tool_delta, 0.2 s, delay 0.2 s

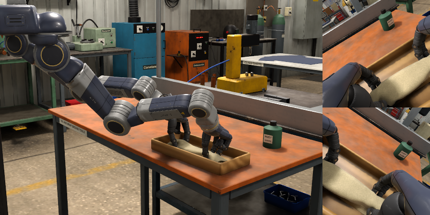R 161 474 1301, -11 98 13, 70 -1 71, 25, tips 15 24 125, 23 65 126, 5 65 126, -10 43 56, -22 42 51. L 66 469 1411, 12 98 -13, -79 2 -61, 23, tips 17 -24 125, 24 -63 127, 8 -61 125, -11 -43 56, -22 -42 51. Base. Camera 499, 0 23 97, 100 0 0

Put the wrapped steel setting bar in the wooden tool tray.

R500500503500500500531t500485499i500518500m501518499r500497510l500498507 L499502507499499500532t498514499i500482499m499478500r500503509l501502505 B500500500
